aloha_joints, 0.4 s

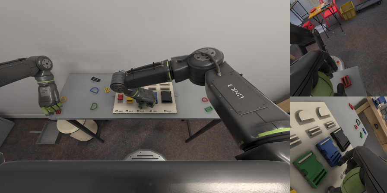R joints 83 -4 -110 82 84 -109 159, 382 -9 26, -20 -6 -98, 27 -96 1, 35, tips 15 12 124, 15 80 125, 7 44 70, -10 40 62, -22 40 55. L joints 86 61 -112 76 106 -102 -151, 358 460 38, -6 13 -99, 97 24 -3, 19, tips 16 -23 107, 17 -71 108, 6 -43 74, -10 -40 66, -22 -39 60. Torso joints 413. Base. Head 0 57. Camera 92 4 568, 54 0 -84, 0 -100 0
[1.502, 1.064, -1.958, 1.319, 1.851, -1.783, -2.632, 0.20, 0.016, -0.023, 0.107, 0.017, -0.071, 0.108, 0.006, -0.043, 0.074, -0.010, -0.040, 0.066, -0.022, -0.039, 0.060, 1.440, -0.076, -1.923, 1.436, 1.463, -1.894, 2.779, 0.36, 0.015, 0.012, 0.124, 0.015, 0.080, 0.125, 0.007, 0.044, 0.070, -0.010, 0.040, 0.062, -0.022, 0.040, 0.055, 0.413, 0.000, 0.000, 0.000, -0.001, 1.002]

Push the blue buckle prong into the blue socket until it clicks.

[1.496, 1.053, -1.959, 1.302, 1.853, -1.783, -2.639, 0.19, 0.016, -0.023, 0.107, 0.016, -0.071, 0.108, 0.006, -0.043, 0.074, -0.010, -0.041, 0.066, -0.022, -0.039, 0.060, 1.399, -0.079, -1.872, 1.324, 1.384, -1.925, 2.674, 0.36, 0.015, 0.013, 0.124, 0.015, 0.081, 0.125, 0.007, 0.044, 0.073, -0.010, 0.040, 0.065, -0.022, 0.039, 0.057, 0.414, 0.000, 0.000, 0.000, 0.000, 1.002]
